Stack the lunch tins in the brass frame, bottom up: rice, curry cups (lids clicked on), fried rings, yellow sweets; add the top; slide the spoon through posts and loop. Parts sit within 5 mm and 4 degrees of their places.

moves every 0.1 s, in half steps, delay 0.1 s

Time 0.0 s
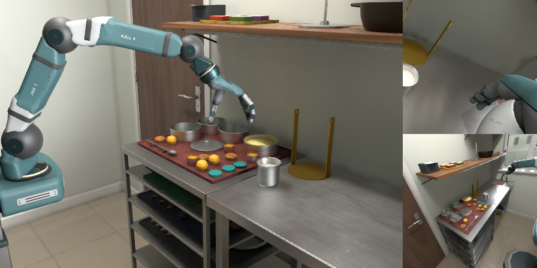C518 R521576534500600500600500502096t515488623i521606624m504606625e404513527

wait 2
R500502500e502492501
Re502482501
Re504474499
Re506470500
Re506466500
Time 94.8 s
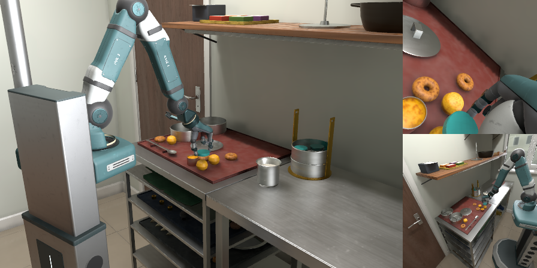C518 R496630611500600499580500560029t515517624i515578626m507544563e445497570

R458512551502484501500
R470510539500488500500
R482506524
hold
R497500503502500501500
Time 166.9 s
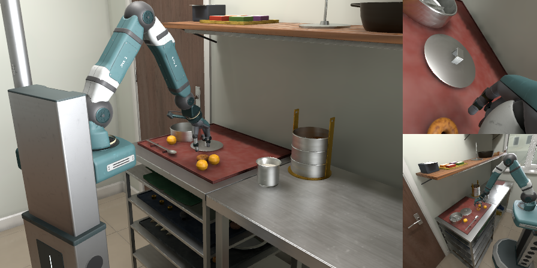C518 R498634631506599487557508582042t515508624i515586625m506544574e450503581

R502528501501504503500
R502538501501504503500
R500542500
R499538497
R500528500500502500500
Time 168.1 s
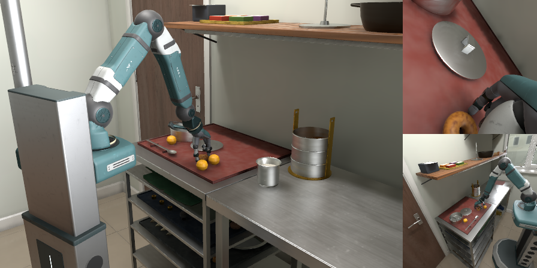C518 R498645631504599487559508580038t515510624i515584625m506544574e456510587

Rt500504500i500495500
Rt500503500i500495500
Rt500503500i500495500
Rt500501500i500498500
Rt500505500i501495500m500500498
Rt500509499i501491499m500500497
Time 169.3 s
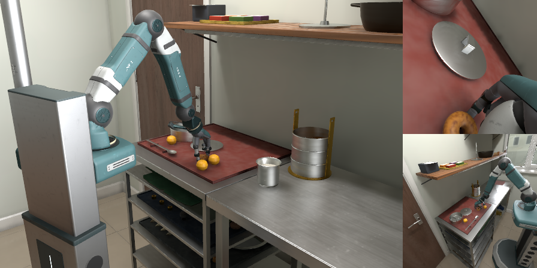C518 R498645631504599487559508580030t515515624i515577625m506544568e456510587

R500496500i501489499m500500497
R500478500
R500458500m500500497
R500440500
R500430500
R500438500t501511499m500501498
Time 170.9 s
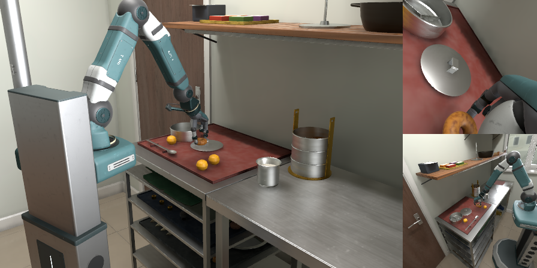C518 R494627635505599488556508583031t515515624i515577626m506545562e444500579

B500500540
B500500546
R497500501 B500500553
B500500559
B500500565
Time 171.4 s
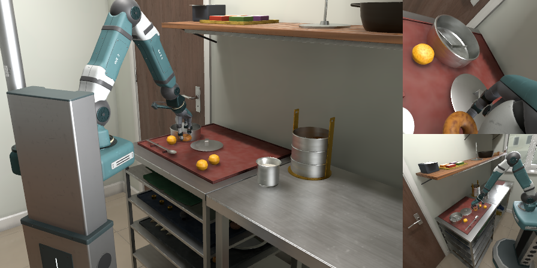C518 R474627649507599489540508591031t515515624i515577626m506545562e436500585

B500500570
B500500574
B500500577
B500500580
B500500583
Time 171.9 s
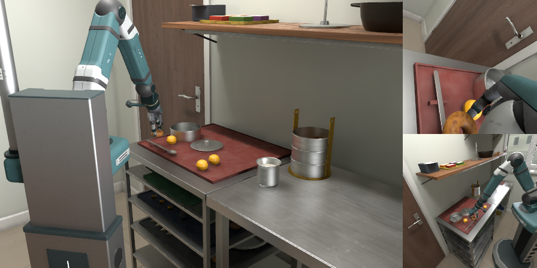C518 R440627664510599491513508599031t515515624i515577626m506545562e421500591

B500500583
B500500584
B500500584
B500500583
B500500580
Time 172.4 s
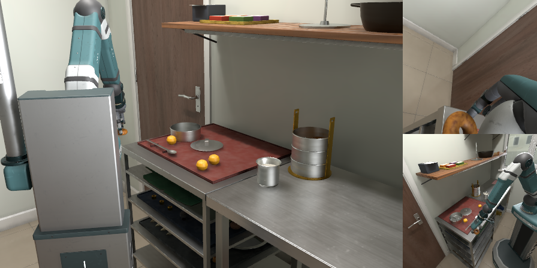C518 R398627668512599494482508598031t515515624i515577626m506545562e402500593

B500500577
B500500574
B500500570
B500500565
B500500560
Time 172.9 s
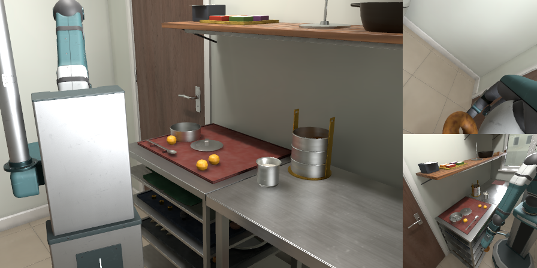C518 R363627661513599498456508590031t515515624i515577626m506545562e387500590

B500500553
B500500546
B500500539
B500500532
R502500501 B500500524
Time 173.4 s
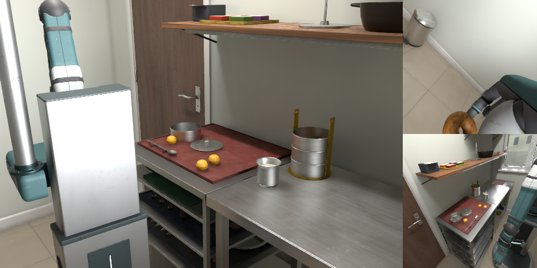C518 R343627652513599500442508581031t515515624i515577626m506545562e378500586

B500500516
B500500507
B497500501
B488500499
B477500500
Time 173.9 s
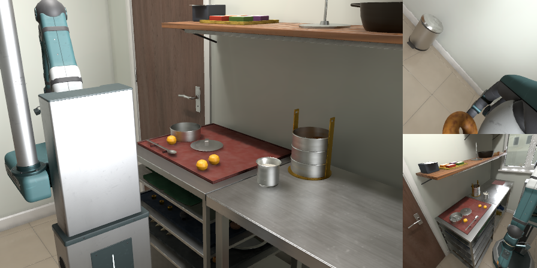C518 R340628649514599500440508579031t515515624i515577626m506545562e378500583

R503496497 B467500500
B458500500
B449500499
B443500499
B437500500
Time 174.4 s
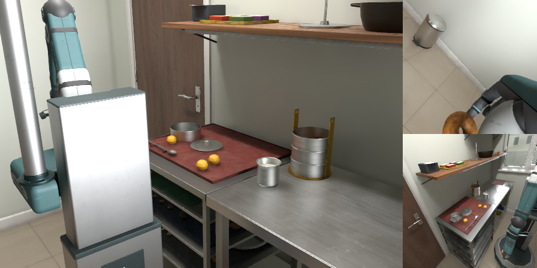C518 R358627627513599500440508579031t515515624i515577626m506545562e393500565

B433500500
B432500500
B432500500
B434500500
B437500500
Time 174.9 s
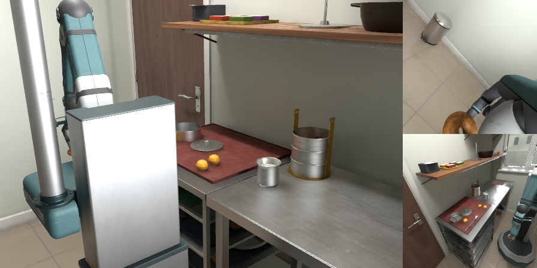C518 R378627601513599501440508579031t515515624i515577626m506545562e415500536

B443500500
B450500500
B458500500
B467500500
B477500500
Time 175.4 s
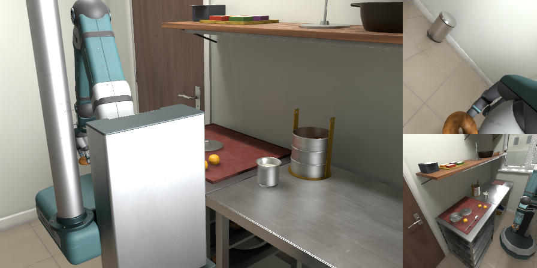C518 R393627581513599501440507579031t515515624i515577626m506545562e430500516

B489500500
B497500495
B500500481
R502500501 B501500462
B501500447
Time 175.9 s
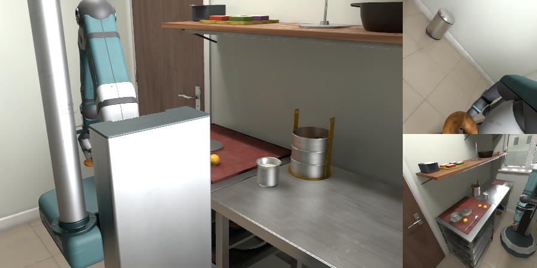C518 R404627584513599500446508584031t515515624i515577626m506545562e435500515

R501500503 B500500439
B500500438
B500500445
B500500457
B500500475
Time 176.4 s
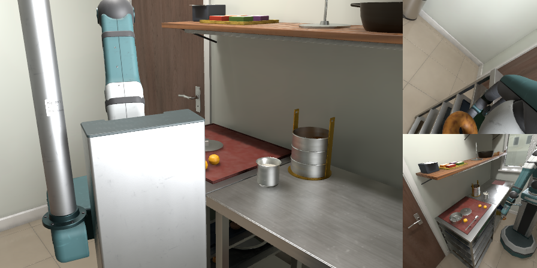C518 R427627593513599497462508592031t515515624i515577626m506545562e446500520

hold
R499500497
hold
hold
hold
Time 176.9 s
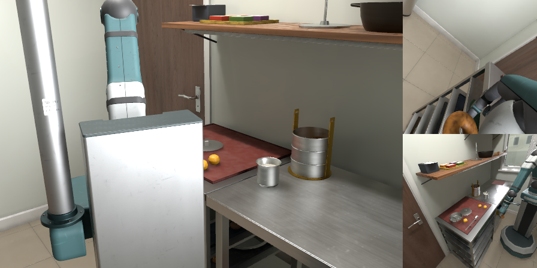C518 R429627593513599497464508593031t515515624i515577626m506545562e447500520

R523496501500506500500
R548492501498510499500
R575486501498516499500
R592482503498520499500
R602480502498524499500
